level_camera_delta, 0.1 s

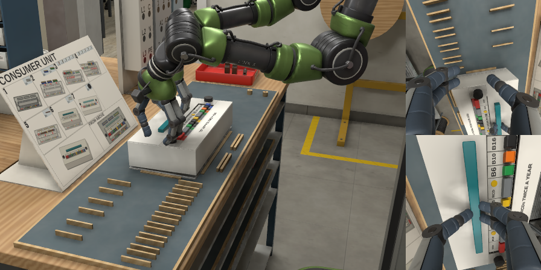R -72 522 1289, 15 99 -5, 94 -16 -31, 9, tips 0 -9 143, 12 17 146, -12 17 146. L -92 480 1058, 1 100 1, -83 0 55, 45, tips 0 31 146, 12 -30 147, -12 -30 146. Base. Camera 1509, 1 41 91, 100 -1 0

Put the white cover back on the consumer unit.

R500504500500500499491t500532480i500464477m500464477 L500500500500500500501t500501499i500500500m500500500 B500500500
